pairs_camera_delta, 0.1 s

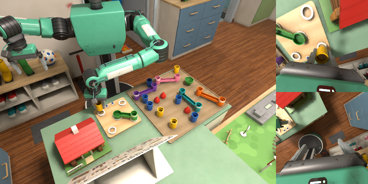R -509 -109 803, 1 70 71, -97 17 -15, 110. L -216 80 930, 2 70 71, -100 3 -1, 37. Base. Camera 1561, -1 -70 -71

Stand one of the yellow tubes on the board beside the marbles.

R: position x=+0 y=+0 z=+0 rotation rx=-0.1 ry=+0.0 rz=+0.0 | L: position x=+1 y=+4 z=+7 grip=-11 | base forward=+0 left=+0 turn_left=+0.0
